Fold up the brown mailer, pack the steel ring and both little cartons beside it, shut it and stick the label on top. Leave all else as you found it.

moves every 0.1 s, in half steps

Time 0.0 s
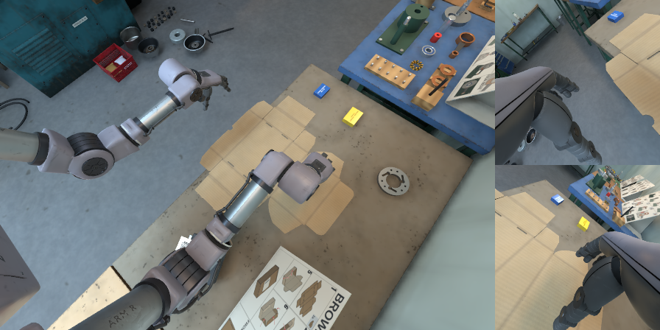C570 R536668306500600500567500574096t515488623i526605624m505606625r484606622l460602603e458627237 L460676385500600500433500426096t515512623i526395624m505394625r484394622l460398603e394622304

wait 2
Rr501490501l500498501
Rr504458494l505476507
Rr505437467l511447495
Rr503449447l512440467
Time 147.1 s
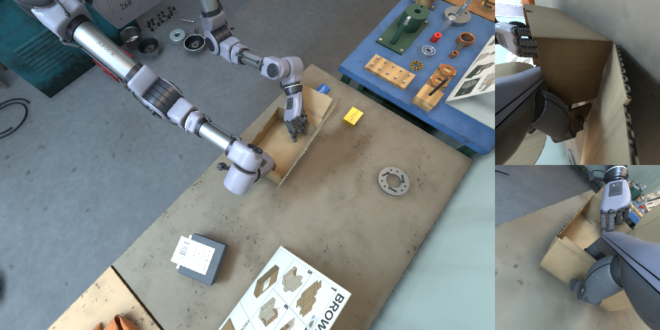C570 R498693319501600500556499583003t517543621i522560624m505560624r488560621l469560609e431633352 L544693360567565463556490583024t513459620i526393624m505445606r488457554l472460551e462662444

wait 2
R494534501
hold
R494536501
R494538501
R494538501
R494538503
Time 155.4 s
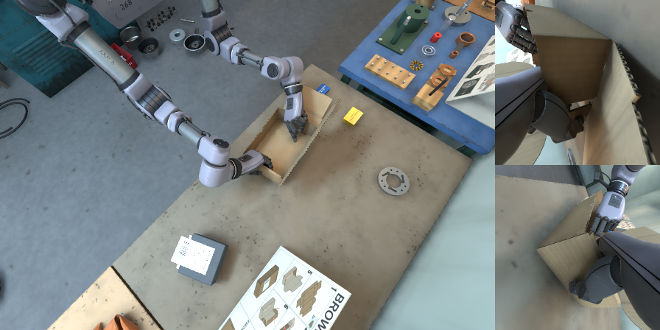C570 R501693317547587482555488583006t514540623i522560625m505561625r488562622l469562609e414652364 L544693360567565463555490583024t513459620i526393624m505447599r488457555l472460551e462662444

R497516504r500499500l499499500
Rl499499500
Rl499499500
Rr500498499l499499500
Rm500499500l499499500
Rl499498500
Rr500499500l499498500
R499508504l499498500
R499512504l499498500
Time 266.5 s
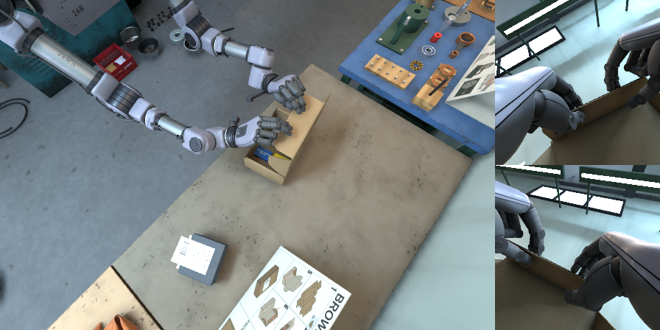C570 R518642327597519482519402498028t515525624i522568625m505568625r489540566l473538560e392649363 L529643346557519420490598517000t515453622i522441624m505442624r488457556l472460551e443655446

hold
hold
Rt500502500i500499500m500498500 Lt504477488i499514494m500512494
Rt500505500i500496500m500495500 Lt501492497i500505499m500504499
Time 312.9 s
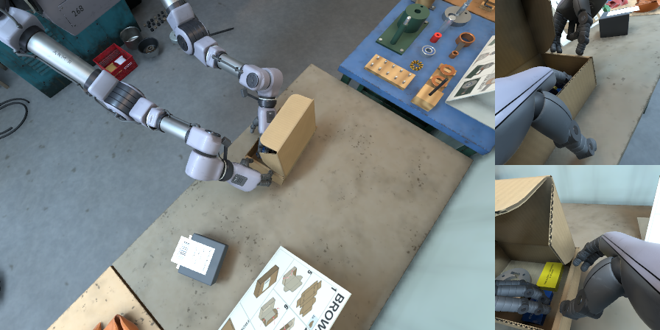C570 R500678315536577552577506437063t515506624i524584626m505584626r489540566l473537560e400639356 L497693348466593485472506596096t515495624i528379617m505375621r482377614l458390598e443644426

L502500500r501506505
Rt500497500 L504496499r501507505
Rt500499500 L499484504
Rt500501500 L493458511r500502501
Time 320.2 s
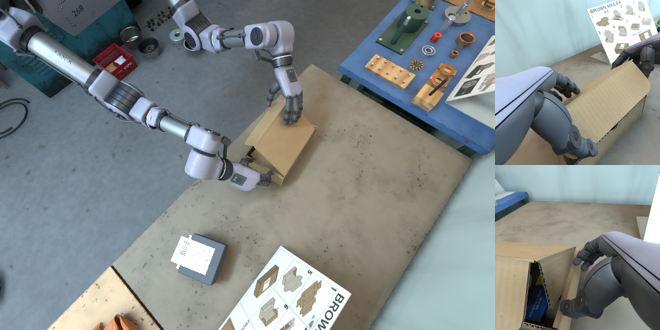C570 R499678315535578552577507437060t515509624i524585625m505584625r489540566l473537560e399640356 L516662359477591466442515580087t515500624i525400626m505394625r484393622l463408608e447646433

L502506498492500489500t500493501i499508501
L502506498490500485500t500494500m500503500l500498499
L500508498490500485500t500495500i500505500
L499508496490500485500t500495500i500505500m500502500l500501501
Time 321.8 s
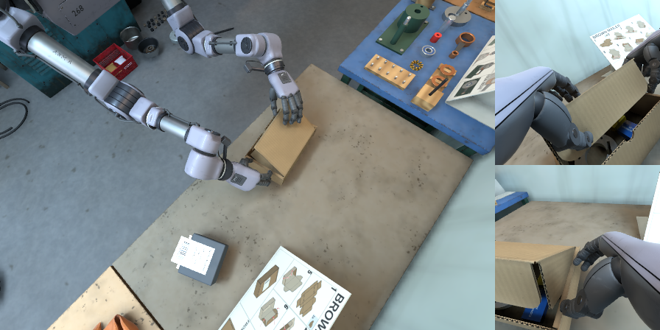C570 R499678315535578552577507437060t515510624i524585625m505584625r489540566l473537560e399640356 L518664356504585448451547574059t515485624i524416625m505407625r484394622l464415609e438654438

L502502498495500491500t501495500i500504500m500502500l500502500
L500502498497500494500t501495500m500502500l500502500
L502502498497500496500i500504500m500502500l500502500
Lt500495499m500502500
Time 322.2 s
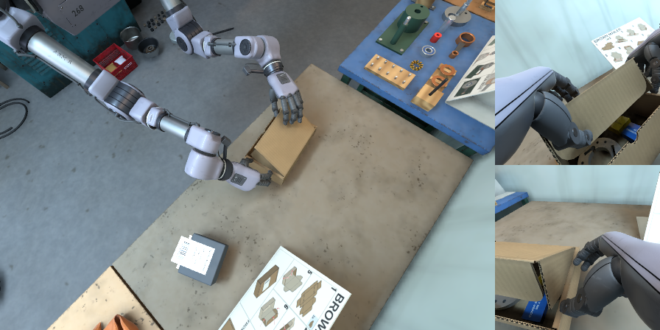C570 R499678315535578552577507437060t515510625i524585625m505584625r489540566l473537560e399640356 L519665355508583445454552572054t515483624i524418625m505409625r484394622l464417609e437655438

Lt500495499m500502500l500502500
Rt499500499 Lt500495499i500503500m500502500
Li500504500
Lt500495500m500501500l500501500
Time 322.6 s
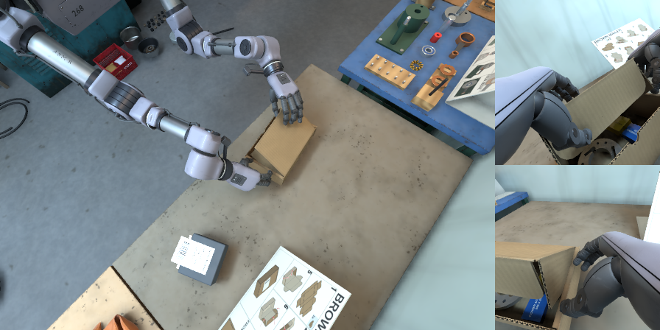C570 R499678315535578552577507437060t515509625i524585625m505584625r489540566l473537560e399640356 L519665355508583445454552572052t515482624i524418625m505411625r484394622l465419609e437655438

L498502500i500505500m500501500
L496506501502500502500
L494510501503500504500m500501500l500501500
L494512499503500506500m500501500
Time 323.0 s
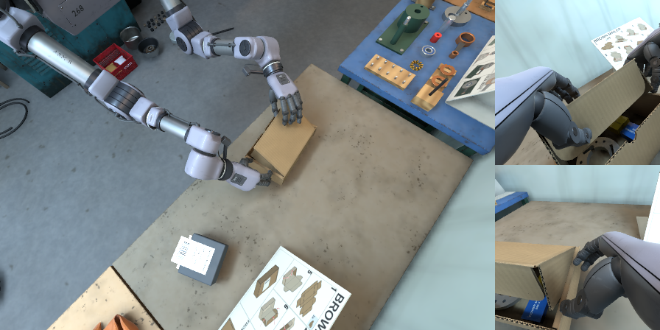C570 R499678315536578552577507437060t515509624i524585625m505584625r489540566l473537560e399640356 L518665355507584446453551572049t515480624i523420626m505412625r484394622l465420609e437655438

L496512499503500506500t499495499i500504499m500502500l500502500
L496512499503500504500
L494512499504500503500i500503500
L494512499t500495499i500503500
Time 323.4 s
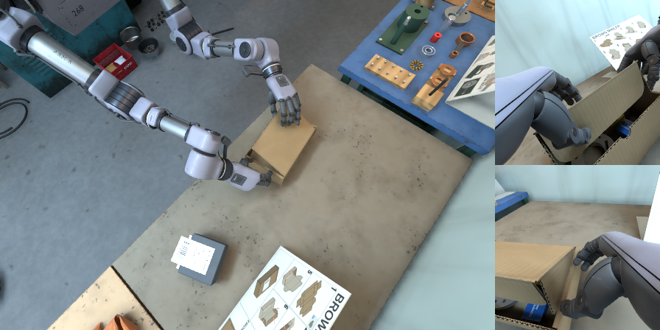C570 R499678315536578552577507437060t515509624i524585625m505584625r489540566l473537560e399640356 L517668355504585448451548573046t514479624i523422625m505414625r484394622l465422609e436655438

L496510499503502504500i500503500m500501500l500501500
Lt500495499i500502500
hold
hold
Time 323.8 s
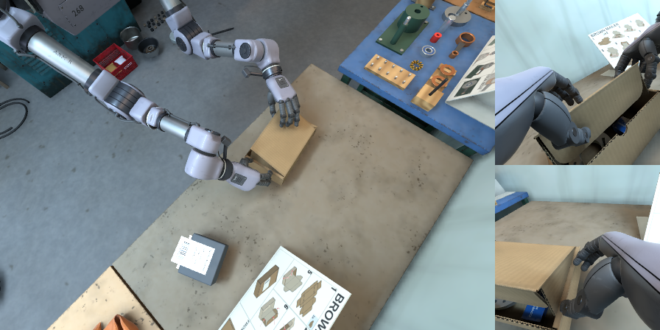C570 R499678315536578552577507437060t515509624i524585625m505584625r489540566l473537560e399640356 L517669355503585448451546574045t514479624i523423625m505415625r484394622l465422609e436655438

Rt499501501 L498504500507500509500t500497500i500501500
L496506503512500517500t500499500
L496506503513500518500t500501500i500499500m500499500l500499500
L495508505515500518500t500501500
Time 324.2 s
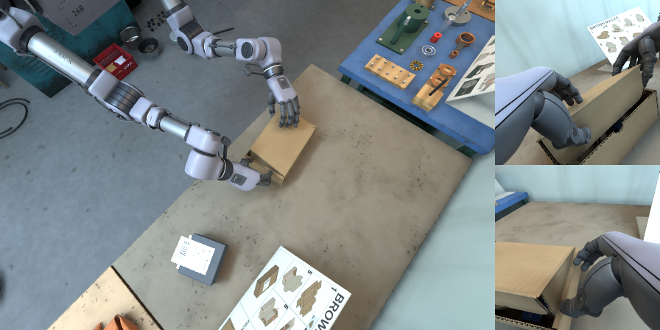C570 R499678315536578552577507437060t515509625i524585625m505584625r489540566l473537560e399640356 L516669355496588453447538576045t514479624i523423625m505415625r484394622l466422609e438653436

L495510507515500518500t500501500i500499500m500498500l500498500
L495510507512500517500i500499500m500498500
Rt498500499 L493516509508502511500t500503500i500496500m500496500l499496500
L491518509505502507500t500511500i501492500m500492500l498491500
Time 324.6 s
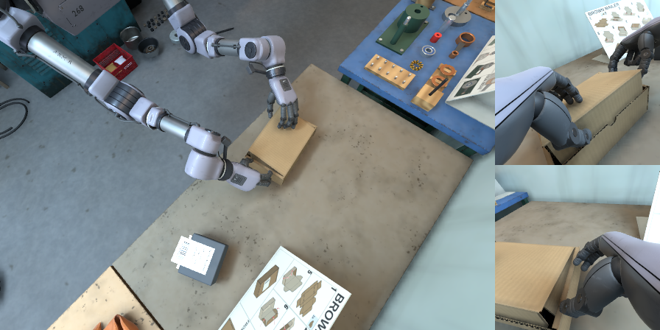C570 R499678315536578552577507437060t515509625i524585625m505584625r489540566l473537560e399640356 L515671357485591460443525578050t514481624i523421625m505412625r484394622l465420609e441651435

L489522510505500507500t500513500i501491500m500490500l498491500
L491520509505500507500t501510500m500492500r500499500
L493518509t501505500m500495500
L495516509
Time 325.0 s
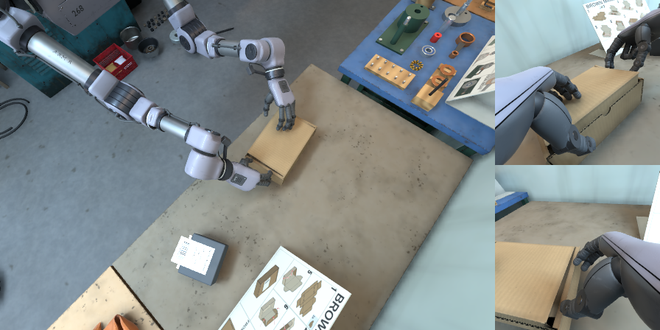C570 R499678315536578552577507437060t515509624i524585625m505584625r489540566l473537560e399640356 L513676359480591463443520579073t515494624i524411625m505401625r484393622l463412609e441652436

Rt499501500 L493516509t500501500m500500501
L493514509t500501500m500502500r500501500l500499500
L493514509m500503500
L495514507m500504500r500503500l500499500
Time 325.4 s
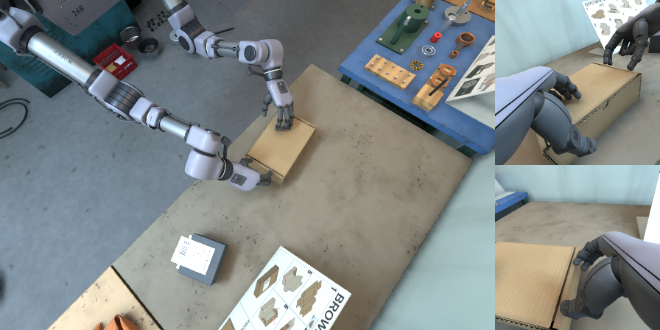C570 R499678315536578552577507437061t515509624i524585625m505584625r489540566l473537560e399640356 L512678360480591463443520579074t515495624i524411625m505400625r484391621l463411609e439654438

L497512506i500500501m500504501
Rt499501501 Lm500504501r500504501
Lr500505501
Lr500505502
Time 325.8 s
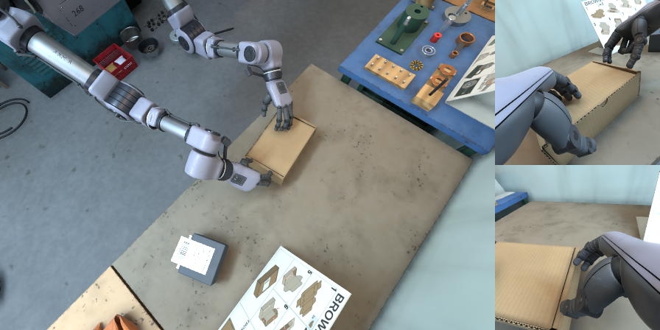C570 R500678315536578552577507437061t515509625i524585625m505584625r489540566l473537560e399640356 L511679361481591463443520579073t515495624i524411626m505402626r484392621l463411609e439654438

Rt499502500 Lm500504500
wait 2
L498500502t500506500i501494500m500497500r500505501l499495498
L498496502t500509500i501491500m500491500l498492497
L498492500500500500500t500512500i501491500m500489500l498490496
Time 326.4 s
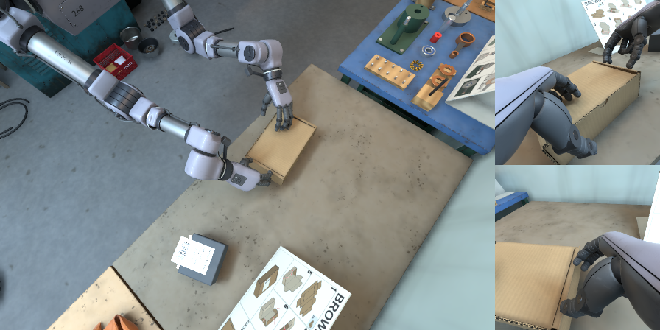C570 R499678315535578552577507437060t515509625i524585625m505584625r489540566l473537560e399640356 L511678361480591463443520579082t515500624i525406626m505401626r484395622l463408608e439654438

R498500502 L500484500t500511499i501490499m500493500r500503501l498490496
R491468491t500501499 L500462500t500508499i501492499r500499500l499493497
R485434478 L502438500r500497499
R482414470t501499500 L502430498
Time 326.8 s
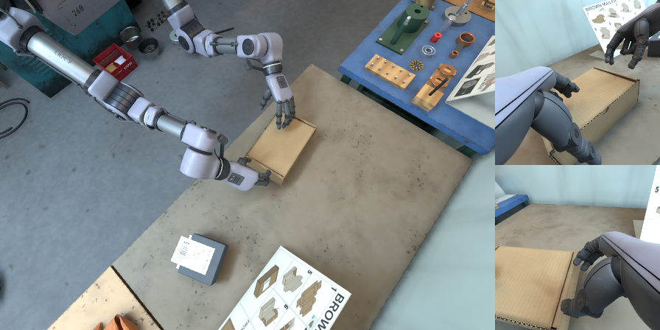C570 R498674314536578552577507436059t514511624i524585625m505584625r489540566l473537560e399640355 L511673361481591463443520579096t515511623i526395625m505394626r484397622l461399604e440653437

R482418472 L502432498
R490450483 L500458500r500499500
R497484496
hold
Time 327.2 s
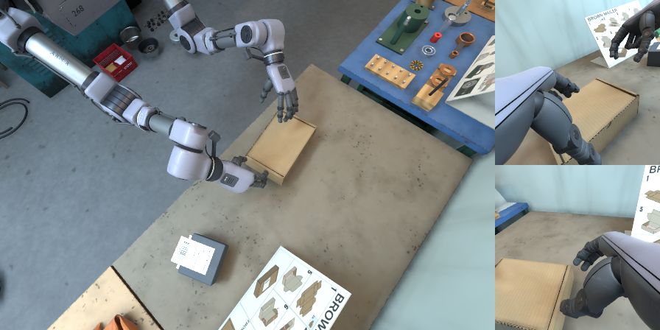C570 R495660309536578551577507436060t515510624i524585625m505584625r489540566l473537560e399638352 L511661361481591463443520579096t515512623i526396625m505394626r484394622l460398603e441651435

L500500500
R500500500
hold
hold
R500500500 L500500498
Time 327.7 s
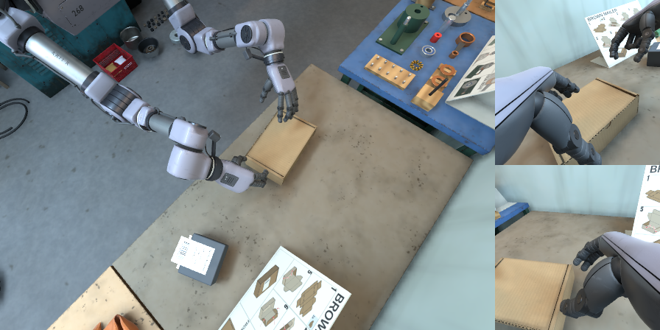C570 R495660309536578551577507436060t515510624i524585625m505584625r489540566l473537560e399638352 L511661361481591463443520579096t515512623i526396625m505394626r484394622l460398603e442651435

hold
hold
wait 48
Rt500497500i500503501m500501500
Rt500491501i501509502m500507501r500499513l500498505
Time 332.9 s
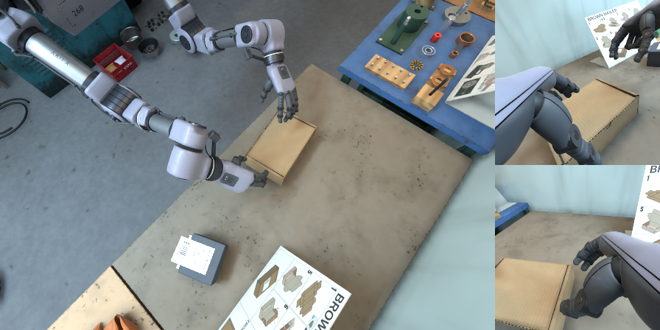C570 R495660309536578551577507436063t515508625i524587626m505585625r489540567l473537560e399638352 L511661361481591463443520579096t515512623i526396625m505394626r484394622l460398603e442651435

Rt500484500i502516500m500515501r500508537l500501526
Rt500482498i501515498m500519500r497544553l496525546
Rt500487498i501511498m500515499r495560541l489555540
Rr496551517l488558517
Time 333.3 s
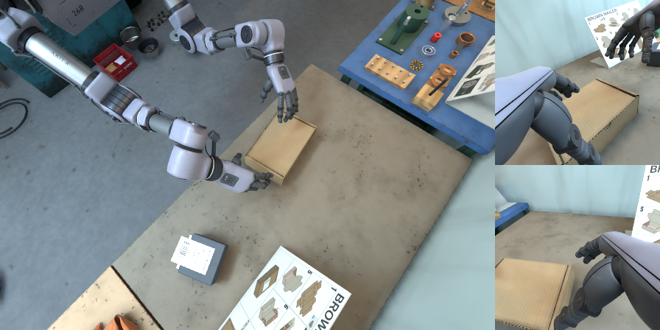C570 R495660309536578551577507437096t515489623i526605624m505605626r486587624l466574610e399638352 L511661361481591463443520579096t515512623i526396625m505394626r484394622l460398603e442651435

Rr498526501
Rr499513498l496517494
hold
R493498495498500498500t500506501i500498500m500498500r500500499l503487504 L499500506
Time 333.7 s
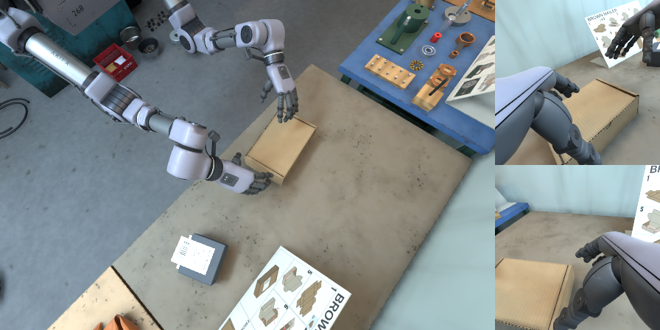C570 R495660309536578551577506436096t515488623i526604625m505606625r484606622l461600604e399638352 L511661361481591463443520579096t515512623i526396625m505394626r484394622l460398603e442651435

R466496474488498498500t500510501i499495500m500495500r501494500l502493503 L494500531501504492500
R435494454477496495500t500512501i499492500m500491500r501491500l501496502 L489500556504508483500
R420492444473494494500t500511500i499491499m500490500r501490500l500500501 L485502569505510479500
R418490442471494494500t500511500i499491499m500489500r501490500l501495502 L484502573505512477500
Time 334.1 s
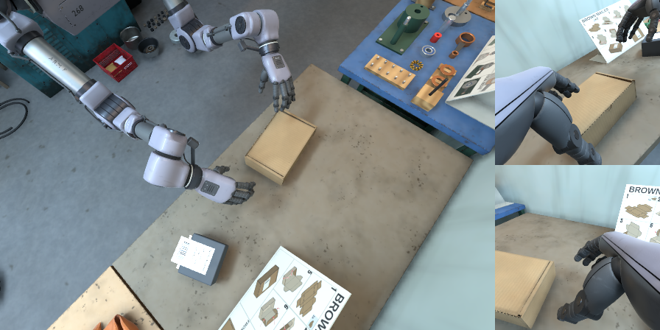C570 R484659300538583541579495438080t515501624i525594625m505598625r485596622l462593608e390644349 L510661371489593466449524582096t515512623i526396625m505394626r484394622l460398603e439656442

R420490442471494494500t500511500i499491500m500489500r501489500l502491502 L485500571505512479500
R422492442471496496500t500511500i499490500m500489500r501489500l502491501 L487500570505510479500
R419490440471496494500t500511500i499489500m500489500r501489500l502491500 L487500570505510479500
R422490444473494494500t500511500i499489500m500489500r501489500l502491500 L487502568507510479500
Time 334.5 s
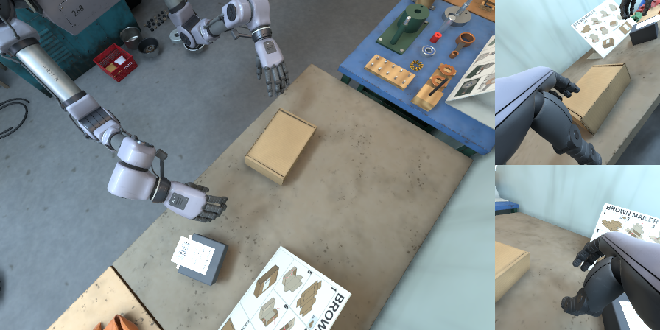C570 R464656285541589520580476445050t515516624i523580625m505582625r486581622l465579610e375650342 L507661388504595470461529588096t515512623i526396625m505394626r484394622l460398603e435662455

R420492442471494494500t500510500i499489500m500489500r501489500l502490500 L487502570507512479500
R419492440471494494500t500508500i499490500m500489500r501490500l502491500 L487502572505512479500
R420492442473494494500t500502500i500495500m500495500r500495500l501497500 L486502575505510479500
R422492444473494494500t500502500i500497500m500495500r500497500l500498500 L485502571506510481500
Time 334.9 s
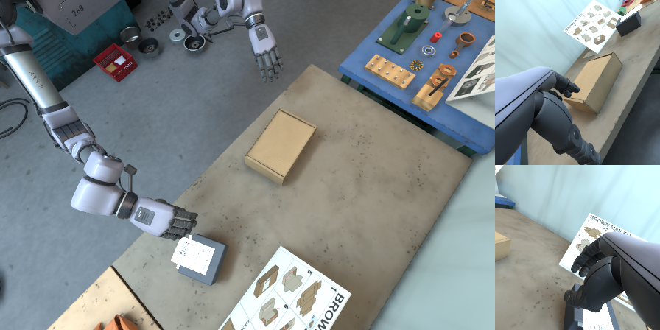C570 R447654271545589503581461456032t515524624i522569625m505571625r487570622l467571610e355652333 L504662404517595474474530592096t515512623i526396625m505394626r484394622l460398603e433665474

R422492442471496494500t500502500i500498500m500499500 L487502570506510481500
R420494442471496494500t501512498i499494499m500497499 L487502572505510479500
R420494444473494494500t500501500i500499500m500499500 L487502570505510479500
R424494446475494493500i500501500 L487502566506510481500
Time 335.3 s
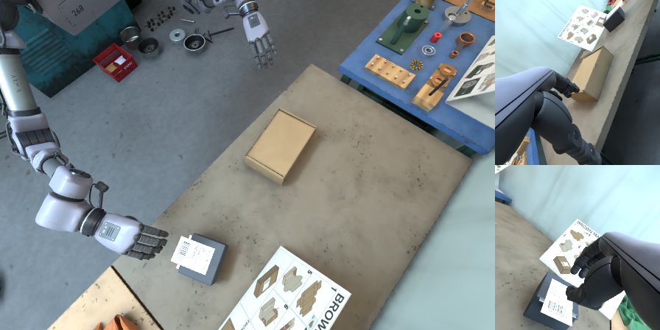C570 R430653258549586486580449469023t515529624i522566625m505569625r487569622l467570610e332646325 L501662420530592476485529594096t515512623i526396625m505394626r484394622l460398603e433660501

R455496466483498496500 L491502540502508488500
R484500488 L498500514
L504498499500500500500
hold
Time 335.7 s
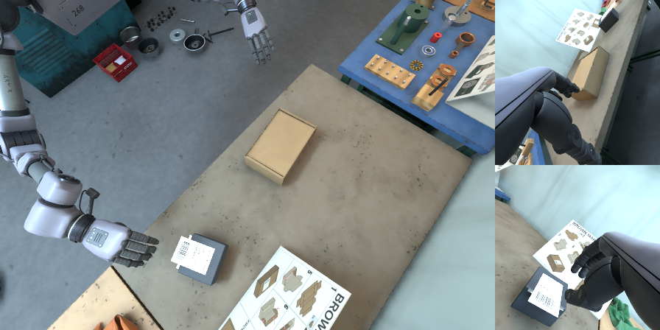C570 R426652255550585482580447472027t515526624i522568625m505569625r487569622l467570610e324642323 L501662423533591476489529595096t515512623i526396625m505394626r484394622l460398603e433655513

hold
hold
hold
hold
